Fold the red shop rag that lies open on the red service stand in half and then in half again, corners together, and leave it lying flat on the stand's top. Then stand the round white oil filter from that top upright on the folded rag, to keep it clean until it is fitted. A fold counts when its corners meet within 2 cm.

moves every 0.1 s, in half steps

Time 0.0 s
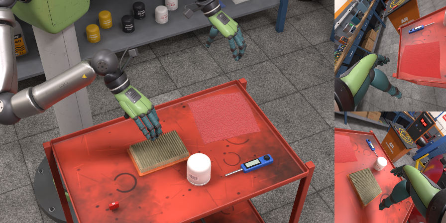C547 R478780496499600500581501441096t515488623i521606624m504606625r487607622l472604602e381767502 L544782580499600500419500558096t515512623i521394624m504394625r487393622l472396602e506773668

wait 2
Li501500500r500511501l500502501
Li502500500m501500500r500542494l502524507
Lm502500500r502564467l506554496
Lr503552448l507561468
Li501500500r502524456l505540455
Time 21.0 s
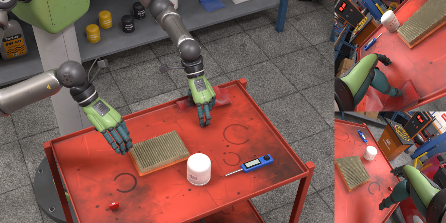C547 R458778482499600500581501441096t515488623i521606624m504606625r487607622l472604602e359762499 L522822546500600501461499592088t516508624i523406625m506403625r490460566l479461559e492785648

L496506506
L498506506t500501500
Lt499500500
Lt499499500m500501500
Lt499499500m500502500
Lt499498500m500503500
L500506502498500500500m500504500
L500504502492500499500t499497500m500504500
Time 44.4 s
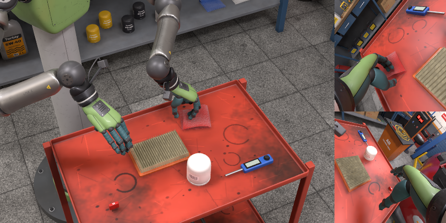C547 R458778482499600500581501441096t515488623i521606624m504606625r487607622l472604602e359762499 L509817541487599497402487487031t515476625i524430626m506430625r490460566l479460559e499764624

L482456501498530494500e525480520
L492448501499530490500
L498452498499524490500
L502466498500516494500
L502482498
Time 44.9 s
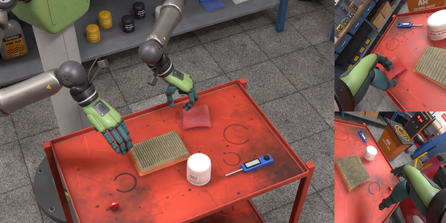C547 R458778482499600500581501441096t515488623i521606624m504606625r487607622l472604602e359762499 L507805541493600498401493511035t515478625i524428626m506428625r490460566l478461560e504759628

L502494500502502500500
hold
hold
L507484514500506498500t500502500i500498500m500498500
R504502500 L516464529500510498500t500508500i500492500m500492500
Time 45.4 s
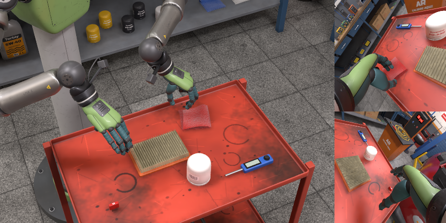C547 R458778482499600500581501441096t515488623i521606624m504606625r487607622l472604602e359762499 L508804541493600499401493513035t515478625i524428626m506428625r490460566l478461560e505758629

R524506500 L529450548498512498500
R548512501500498500500 L536446564500514498500e543472573
R574518501500496500500 L543458573500520498500e542472587
R592524500 L547470579500522498500e535478600
R602526501500496500500 L552478583500522498500e527480606
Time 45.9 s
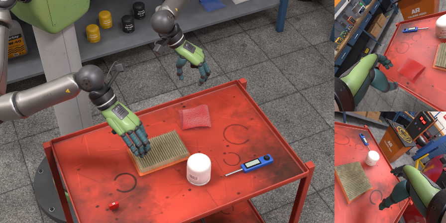C547 R473782482499600501582501442096t515488623i521606624m504606625r487607622l472604602e374765500 L518791559496600499405496530050t515486625i524421626m506420625r490460566l478461560e515752650

R604526503498496498500 L552480585502522498500
R602526501498496498500 L550482585502520498500
R600526501 L550484583500518498500
R600528501500498498500 L552482583500520498500
R600528501498496498500 L552482583500520498500e493468605
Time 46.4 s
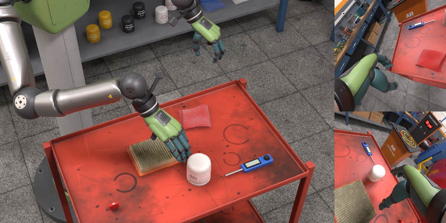C547 R501789482499600501584501445096t515488623i521606624m504606625r487607622l472604602e400765506 L532786583498600500412498548050t515486625i524421626m506420625r490460566l478461560e518746679

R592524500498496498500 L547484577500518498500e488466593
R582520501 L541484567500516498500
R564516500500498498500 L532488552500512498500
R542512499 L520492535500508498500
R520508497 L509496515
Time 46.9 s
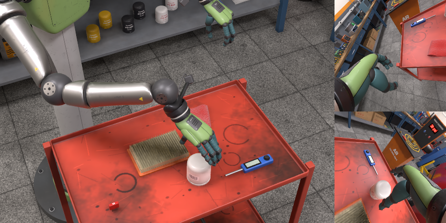C547 R520794482500600500585501448096t515488623i521606624m504606625r487607622l472604602e418759514 L542782599500600500419500559050t515486625i524421626m506420625r490460566l478461560e514740698

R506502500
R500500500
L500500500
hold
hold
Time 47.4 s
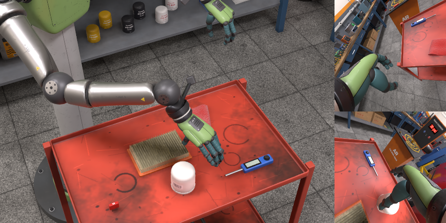C547 R521794482500600500585500448096t515488623i521606624m504606625r487607622l472604602e418759514 L542782599500600500419500559050t515486625i524421626m506420625r490460566l478461560e514739699

hold
hold
hold
R483500489500502500500
R464502478500506500500
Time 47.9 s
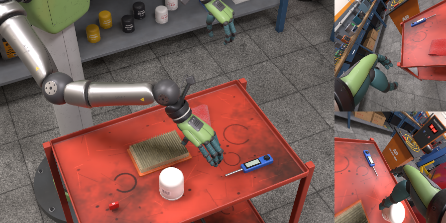C547 R520794482500600500585500447096t515488623i521606624m504606625r487607622l472604602e417760514 L542782599500600500419500559050t515486625i524421626m506420625r490460566l478461560e514739699

R448504467500510500500
R437506462500512500500
R437504460500512500500
R444504466500510500500
R456504475500508502500
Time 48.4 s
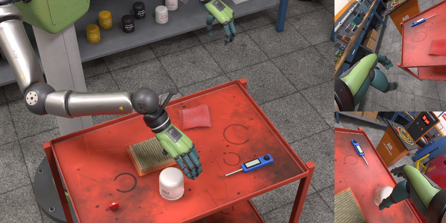C547 R506795473500600500580499440096t515488623i521606624m504606625r487607622l472604602e404765508 L542782599500600500419500559050t515486625i524421626m506420625r490460566l478461560e514739699

R473502484
R487500491500502500500
hold
hold
hold
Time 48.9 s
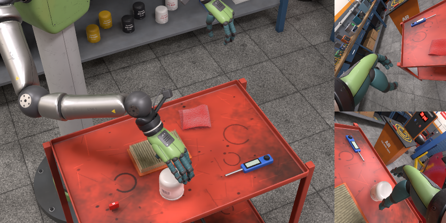C547 R501796470500600500578500437096t515488623i521606624m504606625r487607622l472604602e401765507 L542782599500600500419500559050t515486625i524421626m506420625r490460566l478461560e514739699

R500518500
R498540498e492508503
R496562496
R495568492
R498556496
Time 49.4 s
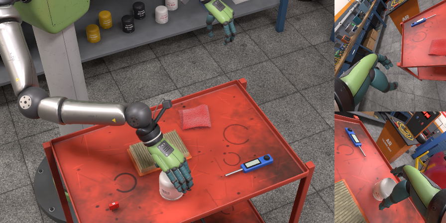C547 R500807469500600500578500437096t515488623i521606624m504606625r487607622l472604602e399768508 L542782599500600500419500559050t515486625i524421626m506420625r490460566l478461560e514739699

R498536498
R498518500
hold
hold
Rt500505501i500495501m500494500r500495500l500496502
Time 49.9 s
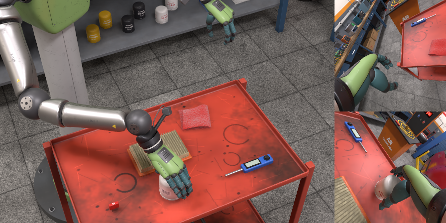C547 R500812469500600500578500437096t515488623i521606624m504606625r487607622l472604602e399770509 L542782599500600500419500559050t515486625i524421626m506420625r490460566l478461560e514739699

Rt500511501i500489501m500489500r500489500l500492504
Rt500511501i500488501m500488500r500488500l500492504
Rt500512500i500488500m500488500r500488500
Rt500512500i500489500m500488500r500488500l501494503
Rt500508500i500495500m500493500r500493500l501492503
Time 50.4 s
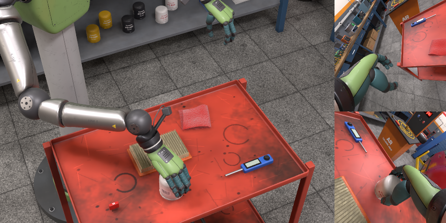C547 R500812469500600500578500437070t515503624i521588626m504589625r488590622l472595607e399770509 L542782599500600500419500559050t515486625i524421626m506420625r490460566l478461560e514739699

Rt500507501i500500501m500501500r500498500l500494502
R500500498t500519500i500495501m500499500
Rt501531497i500487500m500494499
Rt501530496i499484499m500491499
R500494500t502530495i499481498m500487498r500498500l500498500
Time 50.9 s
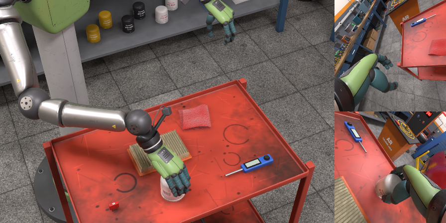C547 R500812468500600500578500437065t515509625i521588626m504591625r488587622l472589609e399770509 L542782599500600500419500559050t515486625i524421626m506420625r490460566l478461560e514739699

R500480500i499480498m501486498r500496500l500497500
R502462504
R503450508t501531495 L500500500
R505450518r500496500
R508458528
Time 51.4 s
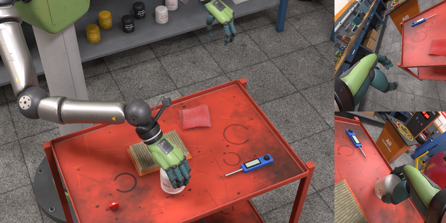C547 R500803470500600500578500437065t516508625i521587626m504589625r487585622l472586609e399768508 L542782599500600500419500559050t515486625i524421626m506420625r490460566l478461560e514739699

R508474528
R503488514
R500496502
hold
hold
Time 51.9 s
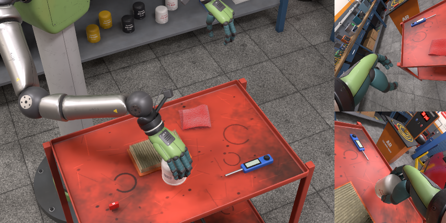C547 R501800474500600500578500437065t516508625i521587626m504589625r487584622l472586609e400767508 L542782599500600500419500559050t515486625i524421626m506420625r490460566l478461560e514739699

R508494524500498500500
R513490551t499532494
R521486579500496500500
R526484594500494500500e519508515
R527486602500494500500
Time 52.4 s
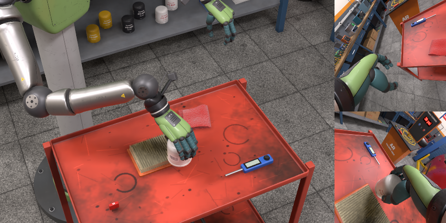C547 R505797489500600499580499439065t515508625i521587626m504589625r487584622l472586609e403769511 L542782599500600500419500559050t515486625i524421626m506420625r490460566l478461560e514739699

R527490604500494500500
R527494604500494500500
R527496602500494502500
R529498606502494500500
R529498604502494500500
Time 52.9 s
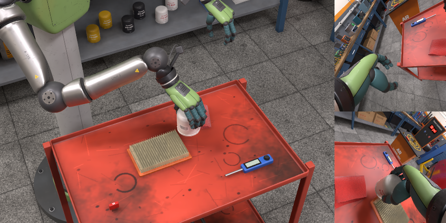C547 R514796521500600500583500444065t515508625i521587626m504589625r487584622l472586609e411773520 L542782599500600500419500559050t515486625i524421626m506420625r490460566l478461560e514739699

R527498600500494500500e538504536
R527502600500494500500e539502538
R524522587500496500500e529510540
R519546569500496500500
R511556537
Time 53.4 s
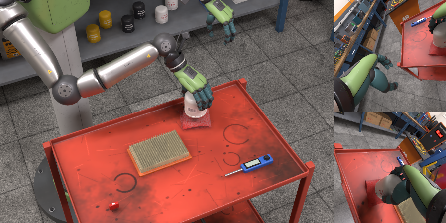C547 R520803543500600499585500448065t515508625i521587626m504589625r487584622l472586609e420776530 L542782599500600500419500559050t515486625i524421626m506420625r490460566l478461560e514739699

R503552514
R500536500
R500520498
R500512500
R498510500
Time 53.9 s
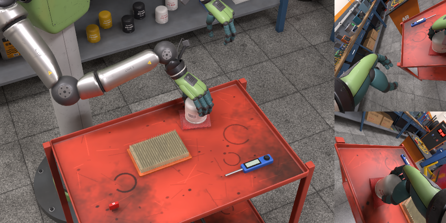C547 R520811544500600499585499448065t515508625i521587626m504589625r487584622l472586609e418779533 L542782599500600500419500559050t515486625i524421626m506420625r490460566l478461560e514739699

R500506500
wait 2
Rt501524497i499487499m500491499
Rt500508500i500496500m500497500r500499500
Rt500499500i500501500m500501500r500501500
Rt500499500i500501500r500502500l500502500
Rt500499500i500502500m500502500r500502500l500503500
Rt500498500i500502500m500502500r500503500l501501500
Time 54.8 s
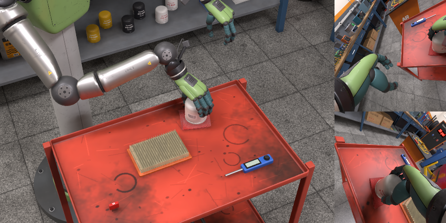C547 R520811544500600499585499448070t515505625i521589626m504591625r487586622l472588609e418780533 L542782599500600500419500559050t515486625i524421626m506420625r490460566l478461560e514739699

Rt500494500i500506500m500506500r500507500l501503500
Rt500488500i500511500m500510500r500512500l500508497
Rt500490500i500509500r500511500l500508497
Ri500504500m500503500l500508497
R500496500t500497499i500503500m500502500r500505500l500505498
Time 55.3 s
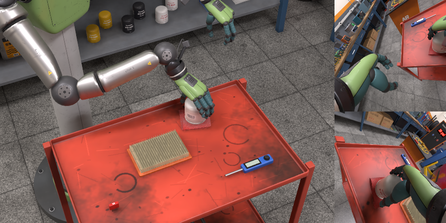C547 R520811544500600499585500448092t515494625i521600626m504600625r487599622l473598606e418780533 L542782599500600500419500559050t515486625i524421626m506420625r490460566l478461560e514739699

R500476500t500496499i500504499m500504500r500506500l500506497
R498450500
R496424500
R490408501l499502499e519468481
R468408506e506474476
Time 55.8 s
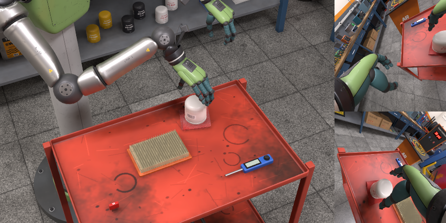C547 R518793544501600499585499448096t515490624i521600626m504604625r487605622l472602604e421775530 L542782599500600500419500559050t515486625i524421626m506420625r490460566l478461560e514739699

R445420510e490476465
R435434514e483468451
R437448512e480462445
R449466511e484474463
R464476508
